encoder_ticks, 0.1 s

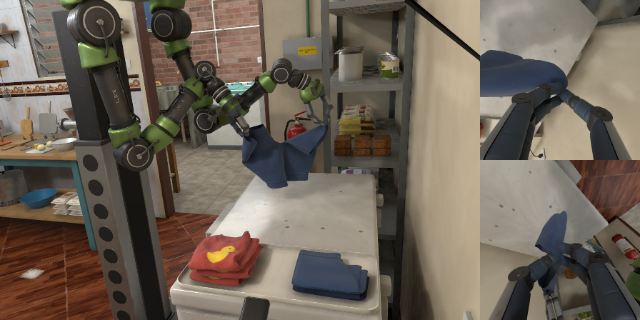R joints -52 1 132 -38 -106 -92, 386 77 292, 25 41 -88, -71 69 12, 0, tips 0 -7 146, 12 5 146, -12 5 146. L joints -3 12 114 -18 -69 -155, 636 229 292, 34 0 -94, 87 38 32, 0, tips 0 8 146, 12 -4 146, -12 -3 147. Torso joints 777. Base. Camera 791 -1122 598, -32 90 -30, 95 31 -9
1455,2057,3544,1614,837,1004,0,0,-7,146,12,5,146,-12,5,146,2016,2188,3340,1843,1259,289,0,0,8,146,12,-4,146,-12,-3,147,777,0,0,2048

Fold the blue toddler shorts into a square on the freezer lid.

1455,2063,3530,1617,839,1017,0,0,10,137,12,-5,141,-12,-7,141,2015,2184,3337,1842,1265,292,0,0,-9,138,12,7,141,-12,10,141,777,0,0,2048
